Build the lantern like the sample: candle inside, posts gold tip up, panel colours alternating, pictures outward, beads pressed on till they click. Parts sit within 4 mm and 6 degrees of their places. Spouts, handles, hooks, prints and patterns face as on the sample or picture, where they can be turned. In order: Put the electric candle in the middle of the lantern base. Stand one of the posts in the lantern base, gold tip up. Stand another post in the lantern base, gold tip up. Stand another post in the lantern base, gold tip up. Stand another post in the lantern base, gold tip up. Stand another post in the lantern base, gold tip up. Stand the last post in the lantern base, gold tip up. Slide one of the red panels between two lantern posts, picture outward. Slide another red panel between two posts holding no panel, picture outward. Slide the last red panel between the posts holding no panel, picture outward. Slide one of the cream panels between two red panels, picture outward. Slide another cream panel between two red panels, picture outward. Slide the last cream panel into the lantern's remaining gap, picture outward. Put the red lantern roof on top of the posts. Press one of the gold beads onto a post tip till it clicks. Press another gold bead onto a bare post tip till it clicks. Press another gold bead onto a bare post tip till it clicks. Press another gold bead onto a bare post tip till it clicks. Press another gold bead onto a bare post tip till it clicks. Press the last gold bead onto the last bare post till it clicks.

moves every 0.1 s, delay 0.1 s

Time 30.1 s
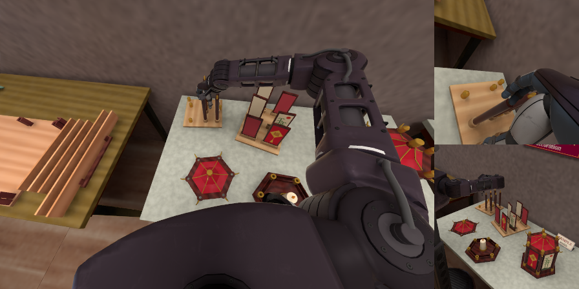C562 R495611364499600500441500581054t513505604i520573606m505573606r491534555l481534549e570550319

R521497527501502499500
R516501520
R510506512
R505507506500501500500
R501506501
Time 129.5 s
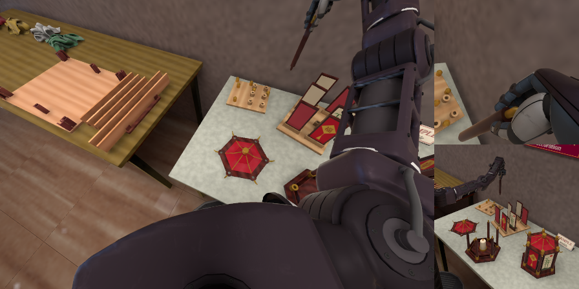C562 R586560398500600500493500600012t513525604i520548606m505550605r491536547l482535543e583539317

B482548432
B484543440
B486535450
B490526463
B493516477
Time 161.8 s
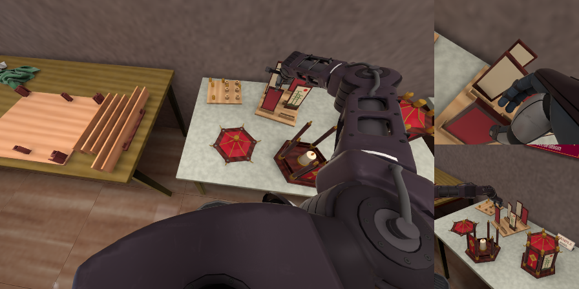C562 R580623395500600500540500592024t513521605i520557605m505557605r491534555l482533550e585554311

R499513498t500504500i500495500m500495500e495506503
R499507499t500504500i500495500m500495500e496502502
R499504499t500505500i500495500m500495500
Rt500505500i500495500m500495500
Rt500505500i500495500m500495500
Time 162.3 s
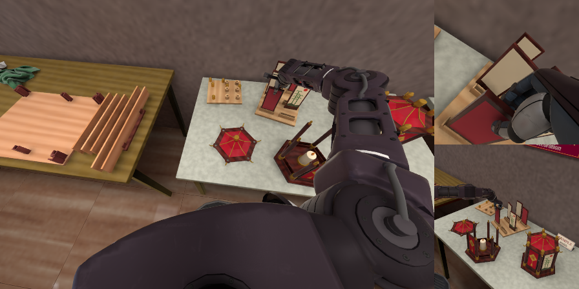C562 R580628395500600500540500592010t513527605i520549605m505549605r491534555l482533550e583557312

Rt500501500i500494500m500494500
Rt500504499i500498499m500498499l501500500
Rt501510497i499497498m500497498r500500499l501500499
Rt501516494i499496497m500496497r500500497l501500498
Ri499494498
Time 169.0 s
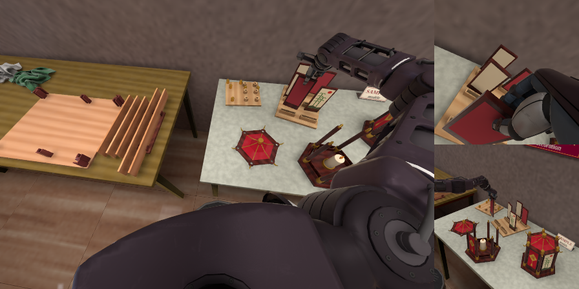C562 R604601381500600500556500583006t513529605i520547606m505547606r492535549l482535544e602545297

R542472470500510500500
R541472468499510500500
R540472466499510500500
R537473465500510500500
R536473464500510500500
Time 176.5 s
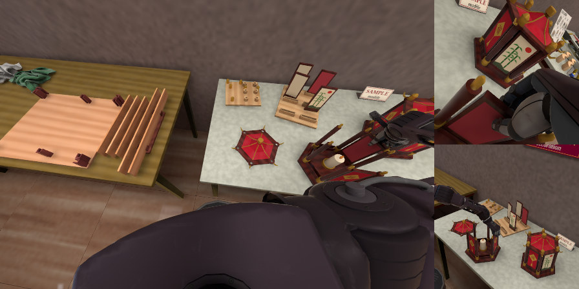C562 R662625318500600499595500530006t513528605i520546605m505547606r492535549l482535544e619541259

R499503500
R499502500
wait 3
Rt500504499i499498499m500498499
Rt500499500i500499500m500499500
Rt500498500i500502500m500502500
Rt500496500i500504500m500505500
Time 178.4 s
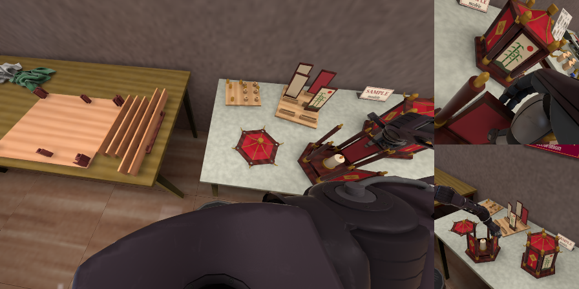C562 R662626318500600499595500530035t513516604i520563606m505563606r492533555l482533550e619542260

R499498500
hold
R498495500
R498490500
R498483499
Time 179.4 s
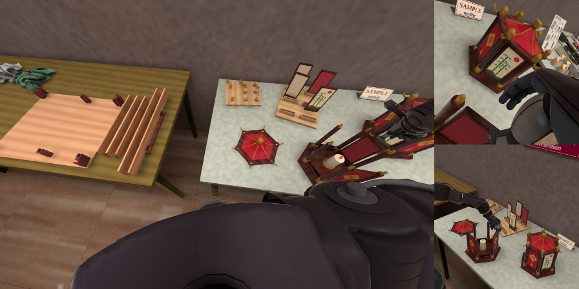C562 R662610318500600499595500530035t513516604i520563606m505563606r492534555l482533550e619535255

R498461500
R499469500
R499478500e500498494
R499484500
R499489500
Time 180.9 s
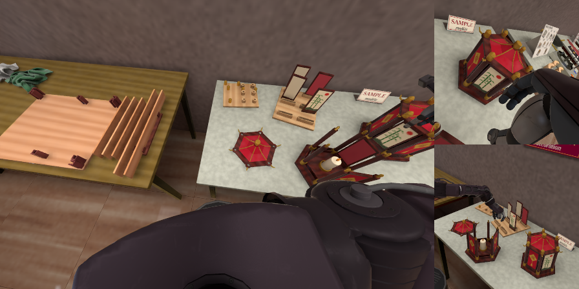C562 R663591318501600499595500530035t513516604i520563606m505563606r492534555l482533550e618529248

B515459501
B513466500
B508477500
B504489500
B503492500
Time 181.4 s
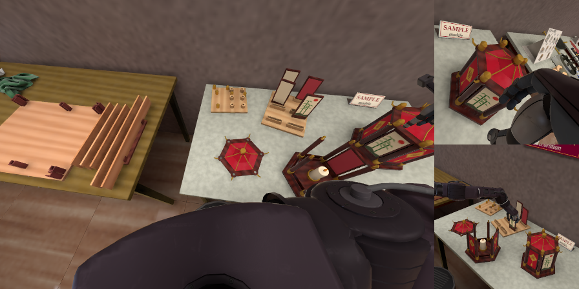C562 R661592317500600499595500530035t513516604i520563606m505563606r492534555l482533550e616528246

B506484500
B510471501
R506506505500501501500 B513462501
B515459500
R500500501500500500500 B514462500
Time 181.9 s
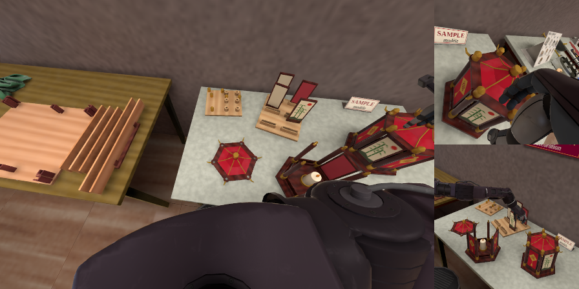C562 R662592318500600499596500529035t513516604i520563606m505563606r492534555l482533550e617529247

B511470500
B506483500
B502493500
B504490500
B508477501
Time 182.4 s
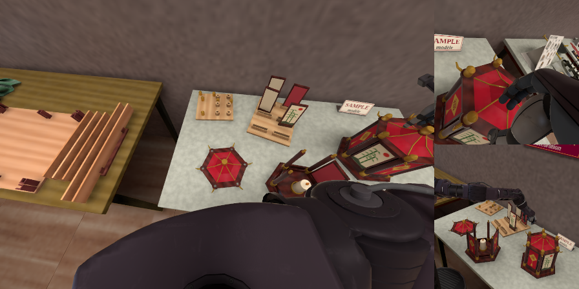C562 R661591318500600499596500530035t513516604i520563606m505563606r492534555l482533550e618528247

B512465501
B514460501
B515460501
B513465501
B509477500
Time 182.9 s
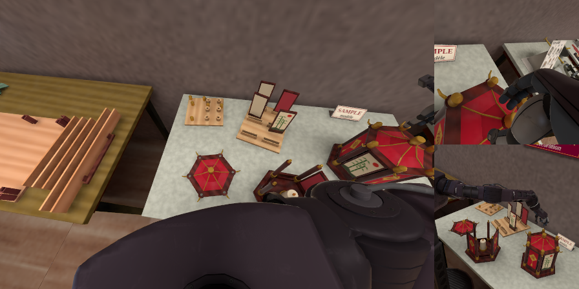C562 R662592318500600499596500529035t513516604i520563606m505563606r492534555l482533550e615529246

B504490500
hold
hold
hold
hold
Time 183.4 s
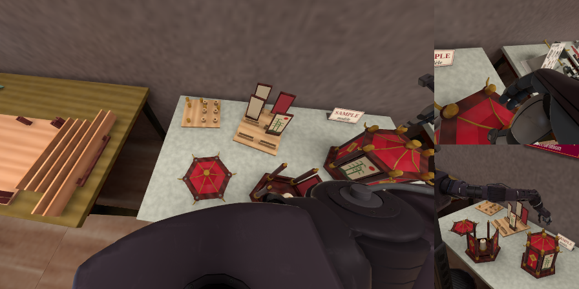C562 R662590318501600500596500529035t513516604i520563606m505563606r492534555l482533550e619528248

hold
hold
hold
hold
hold
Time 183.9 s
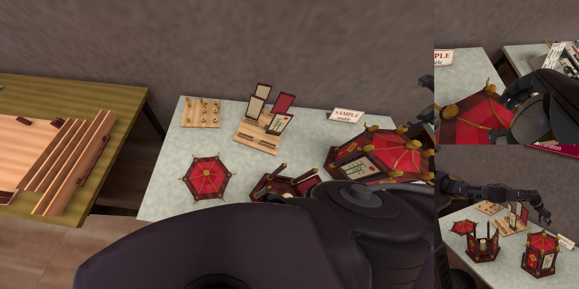C562 R662591318500600499596500529035t513516604i520563606m505563606r492534555l482533550e618529248

hold
R494501505500498500500
R488503511500496500500
R479505519500494500500
R472507526500491500500
R465510532500489500500
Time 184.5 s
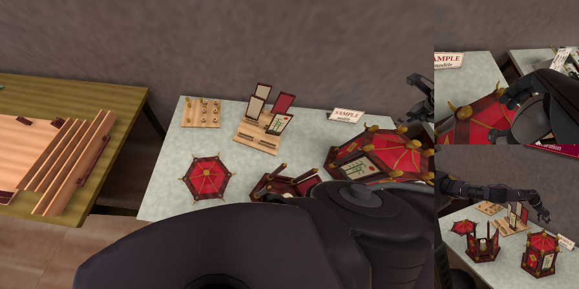C562 R656593323500600499593500536035t513516604i520563606m505563606r492534555l482533550e619530250

R461511537500487500500
R459512539500486500500
R459512540500486500500
R458512539500486500500
R458512539501486500500
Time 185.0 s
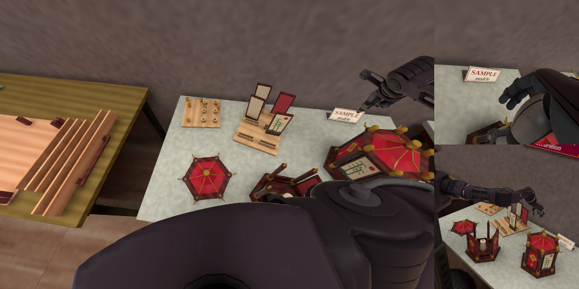C562 R637599342500600499583500556035t513516604i520563606m505563606r492534555l482533550e619539261

R458512539501486500500
R458512539501486500500
R458511539500486500500
R459511539500486500500
R459512539500487500500
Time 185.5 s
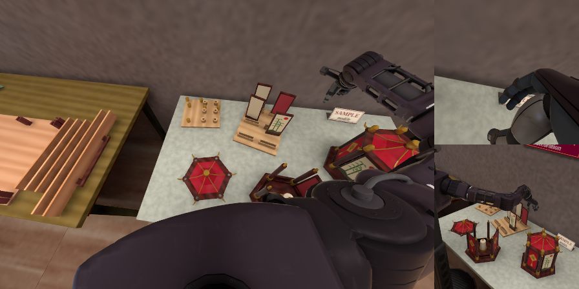C562 R616605363500600499566500575035t513516604i520563606m505563606r492534555l482533550e614553276

R459513538501487500500
R462513535501487501500e477516530
R466512531501488500500
R472511525501490500500
R479511518500493500500
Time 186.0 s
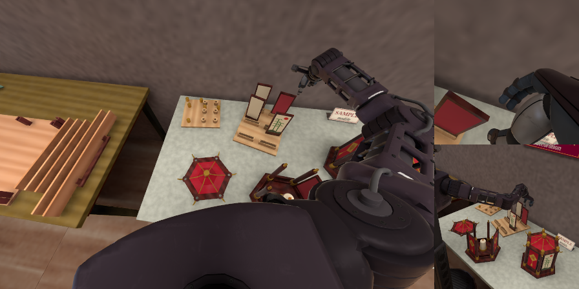C562 R598612381500600500548500588035t513516604i520563606m505563606r492534555l482533550e603564293

R487510511500495500500
R492509506501497500500
R496506502501498500500
R498504500
hold
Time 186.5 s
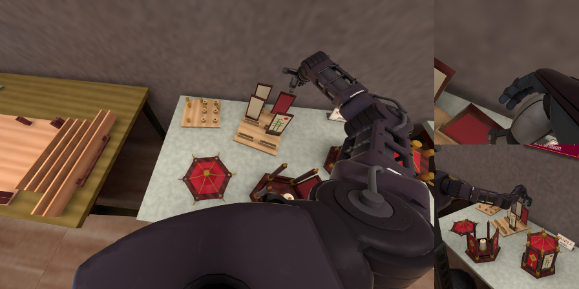C562 R593616386500600500542500591035t513516604i520563606m505563606r492534555l482533550e597567298

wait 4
R500499498
hold
hold
hold
R499505498500499500500t500504501i500494500m500494500
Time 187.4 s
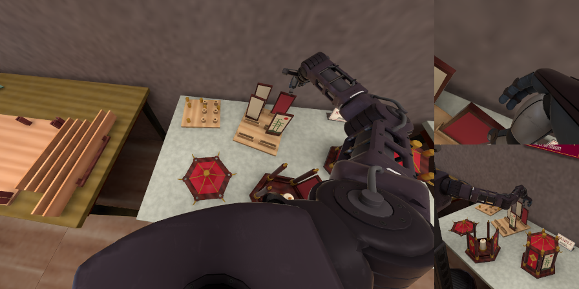C562 R593617386500600500542500591035t513516604i520563606m505563606r492534555l482533550e597568298

R499512498
R499518498t500504500i500494499m500494499
R499520499t500506500i500494500m500494500
R499518499t500506500i500495500m500494500
R499513499t500505500i499495500m500495500
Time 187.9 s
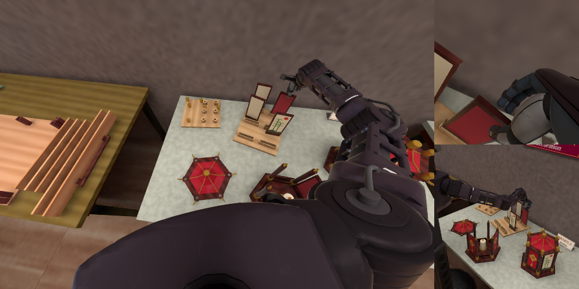C562 R593624385499600500541500591022t513520605i520555605m505556605r492534555l482533550e596570298

R499508499t500505500i499494500m500494500
R499504499t500505500i500495500m500494500
Rt500505500i500494500m500494500
Rt500506500i500494500m500494500
Rt500503499i500498499m500498499
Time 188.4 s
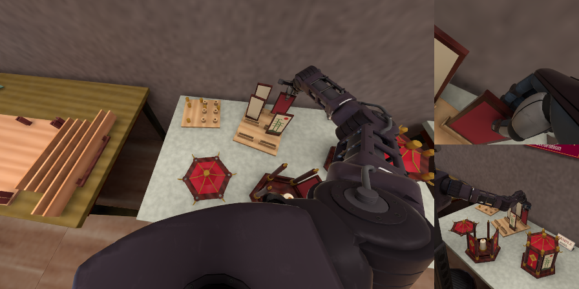C562 R593628385500600500541500591007t513527605i520547606m505547606r492534555l482533550e595572298

Rt500509497i499497498m500497497
Rt501515494i498496497m499495496r500500497l500500498
Rt501516494i498494497m499493496
R499499499i499493497l501500498
Rr500500498l501500498
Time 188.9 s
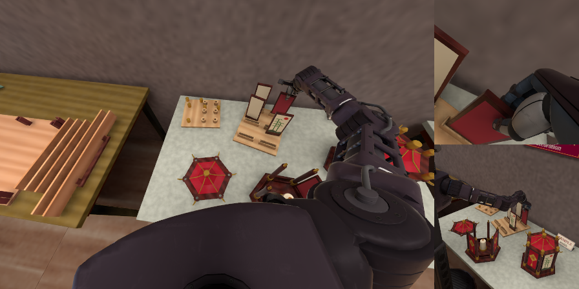C562 R593628385500600500541500591005t513529604i519547605m505547605r492534553l482533548e595572298

Rr500500498
hold
Rr500500498l500500498
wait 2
R499493499t502512496i498494498m500494497r499501498l500501498
R499485499t501510497i498495499m500495498
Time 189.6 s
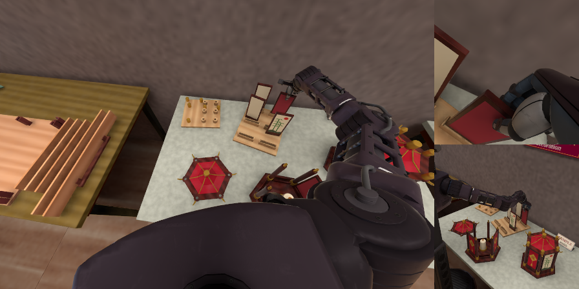C562 R593628385500600500541500591005t513529604i520546605m505547605r492534549l482533545e595572298

R499477499t501509497
R499470499i499495498r500501499l500501499
R499459499t501508498l500501500
R499450499i500496498m500496498r500501500
R499444499t501508498l500500501e506478502
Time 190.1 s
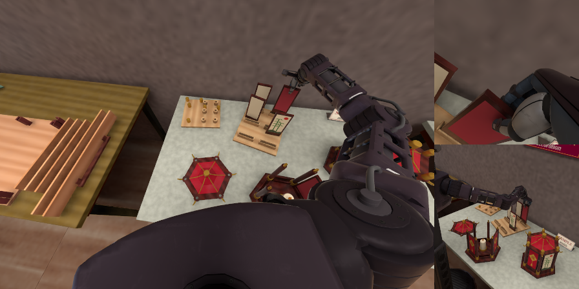C562 R593615385500600500541500591005t513528605i520546605m505546605r492535547l482535543e598567297

R499443498r500500501e504477504
R499442499i499497499e502477504
R499443499t501508498e501474504
R499445499e500470505
R499450499m499497499r500500501e499469505
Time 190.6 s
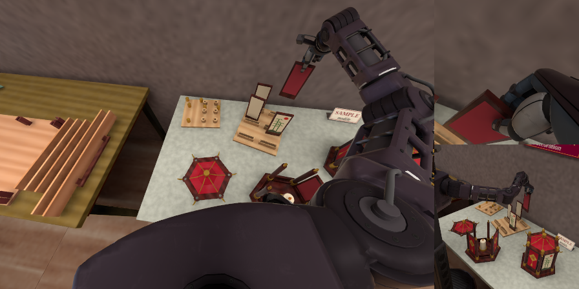C562 R593587385500600500541500591006t513528605i520547605m506546605r492535548l482535544e599556299

R499459499e499474504
R499469499t500507498l501499501e497481502
R499478499e498486501
R499485499e499489500
R499490499
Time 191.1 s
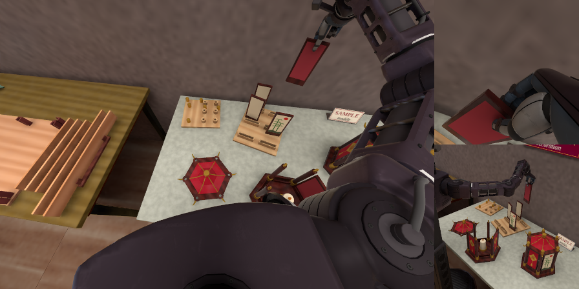C562 R593568385499600500541500591006t513528605i520547605m505547606r492535549l482534545e599544301

R499493499
R499497499
hold
hold
B497501495
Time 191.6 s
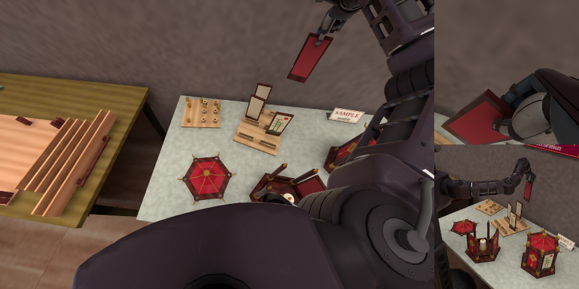C562 R593565386500600500541500591006t513528605i520547605m505547606r492535549l482534545e598542301

B487503482
B473506464
B462509450
B456511441
B455512440
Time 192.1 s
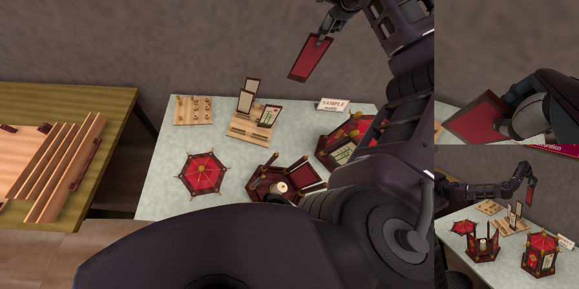C563 R593566384500600499541501591006t513528605i520547605m505547606r492535549l482534545e599542298

R496500501 B461510447
B470508459
B484504477
hold
hold
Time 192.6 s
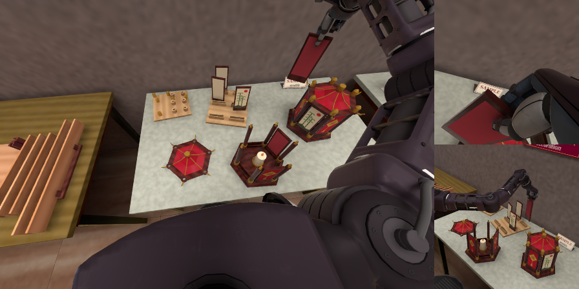C562 R593565386499600500541500591006t513528605i520547605m505547606r492535549l482534545e598542303

hold
hold
hold
hold
hold
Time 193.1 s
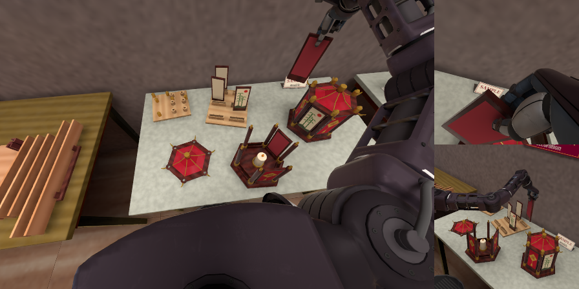C562 R593565385500600500541500591006t513528605i520547605m505547606r492535549l482534545e598542301

hold
hold
hold
hold
R498492498500497500500
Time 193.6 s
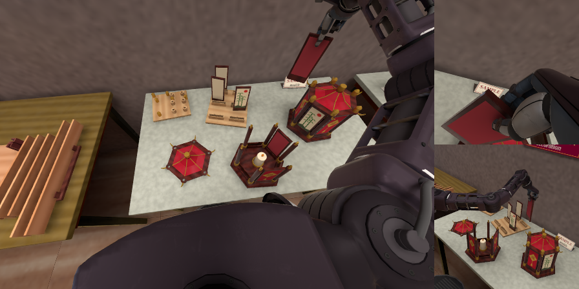C562 R593565385500600500541500591006t513528605i520547605m505547606r492535549l482534545e598542301

R496484496500492500500
R489477488500486500500e507488491
R480476477500482500500e514485482
R471484466500477500500e519488476
R463494459500474500500e521492472
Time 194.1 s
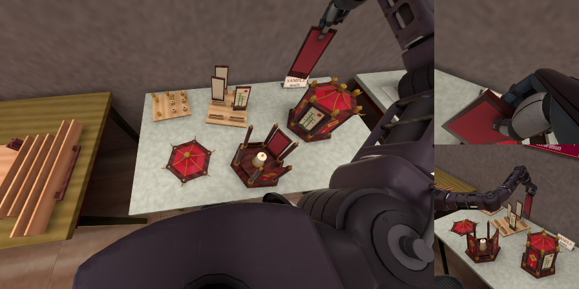C562 R589558381500600500524500597006t513528605i520547605m505547606r492535549l482534545e601538297

R460504456500472500500e521496470
R459509455499472501500
R459511455499472501500
R459511456499471501500
R459511456499471500500
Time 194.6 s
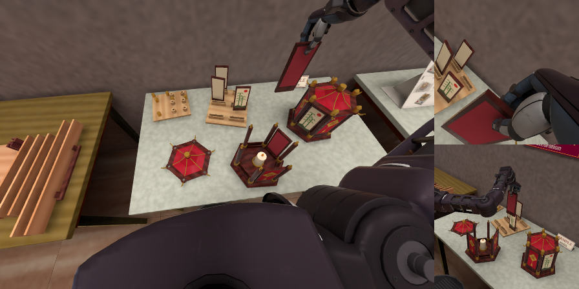C562 R570559360500600500478500597006t513528605i520547605m505547606r492535549l482534545e610537285

R459511457499472500500
R459512456499472500500
R459512457499472501500
R462512459499473501500
R465512462500475500500m500495498
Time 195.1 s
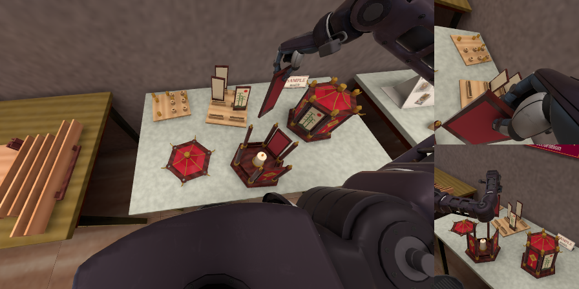C562 R549565339501600500434501575006t513528605i520547605m505547606r492535549l482534545e613540280

R471513470500479500500
R478512477499484501500
R485511485499489501500
R491509491500492500500
R495507495500495500500
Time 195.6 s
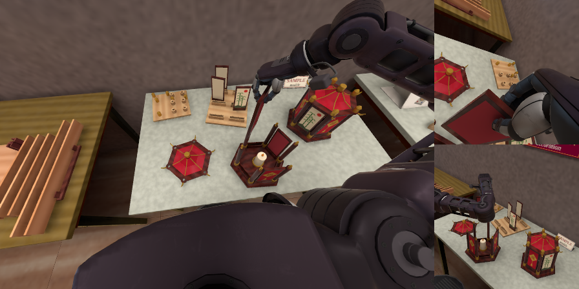C562 R536571325500600500413500549006t513528605i520547605m506546606r492535549l482534545e613541281

R497505497
R498502499
hold
hold
hold
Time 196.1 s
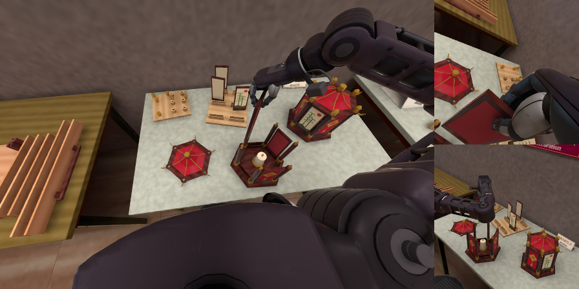C562 R535574324500600500411500545006t513528605i520547605m506546606r492535549l482534545e612541281

hold
R499500500
hold
hold
R498500500
hold
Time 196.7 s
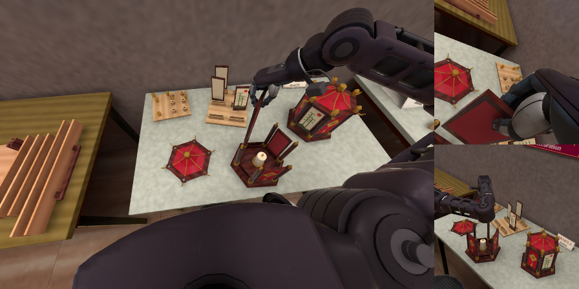C562 R535574324500600500411500545006t513528605i520547605m506546606r492535549l482534545e612541281

hold
R498505500500499500500
R498512500501498500500
R498523500502498499500
R498531500
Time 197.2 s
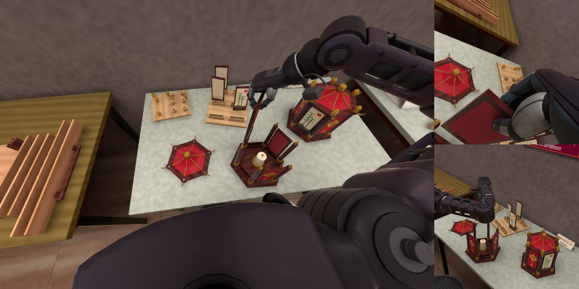C562 R535577324500600501410500544006t513528605i520547605m506546606r492535549l482534545e612542282

R498539500
R498544500
R499547499
R499546499
R499543499e498508504
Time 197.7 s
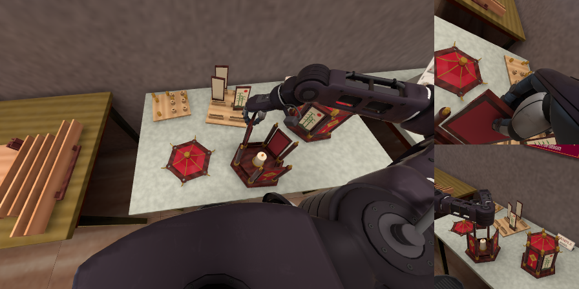C562 R535599324501600501410500543006t513528605i520547605m506546606r492535549l482534545e612547282

R499539500e497507505
R499532500e497506505
R499524499
R499517499
R499512499
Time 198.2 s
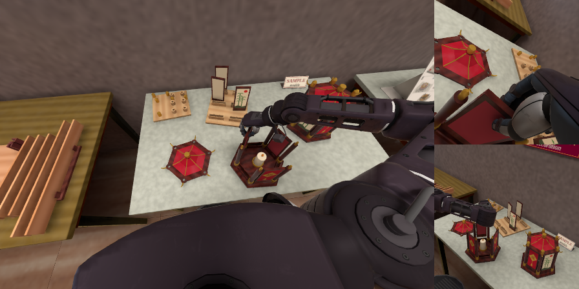C562 R535616324501600501410500543006t513528605i520547605m506546606r492535549l482534545e611551284

R499507500
R499503500
R499501499
R499500499
hold
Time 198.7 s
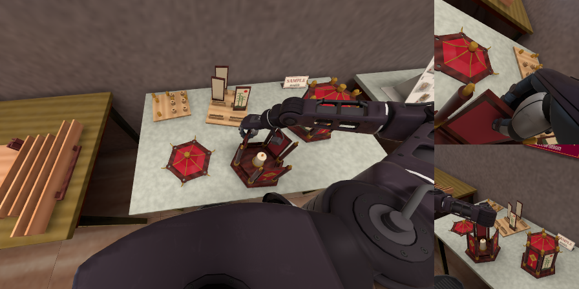C562 R535619324501600501410500543006t513528605i520547605m506546606r492535549l482534545e610553285

hold
R499500500
R499502500501499500500
R499503499
R499504499
R499505499
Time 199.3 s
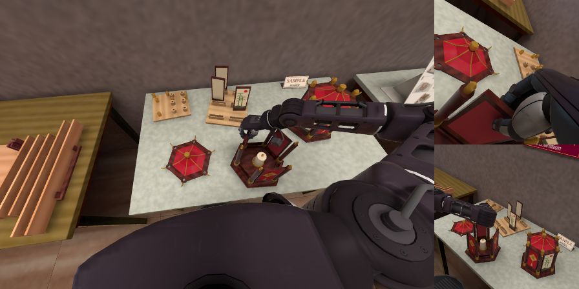C562 R535620324501600502409500542006t513528605i520547605m506546606r492535549l482534545e610553285

R499505500
R499505500
R499505500
R499505499
R499505499
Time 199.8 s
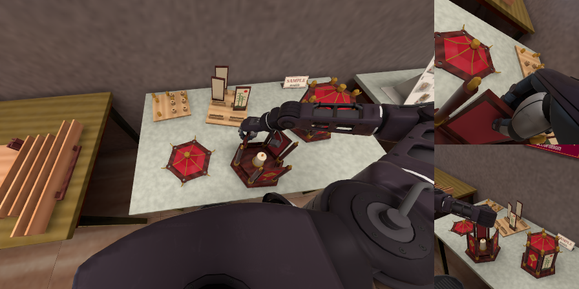C562 R535623324501600502409500542006t513528605i520547605m506546606r492535549l482534545e610554286

R499505499
R499504499
R499504500
R499505500
R499505500
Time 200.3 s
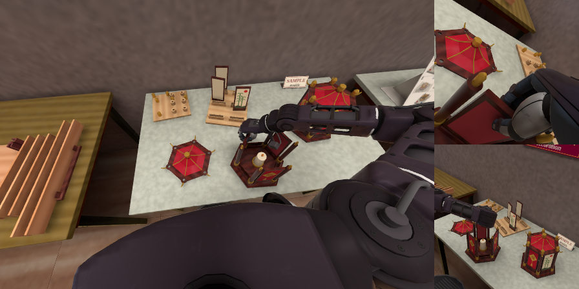C562 R535625324501600502409500542006t513528605i520547605m506546606r492535549l482534545e609555286

R499504499
hold
hold
Rt502507498
hold
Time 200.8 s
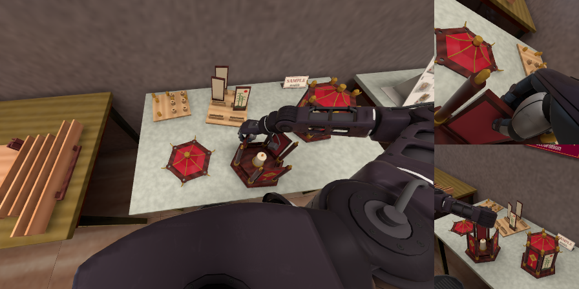C562 R535627324501600502409500542006t513528605i520547605m506546606r492535549l482534545e609555287

hold
Rt500504499i500499500m500498499
Rt499500500i500500501m500500501
Rt500498500i500502500m500502500
Rt500496500i500504500m500504500
Rt500490500i500511499m500513499r500500501l500500501
Rt500489499i500514499m500515499r500500502l500499503
Rt500492500i500511500r500500503l500499503
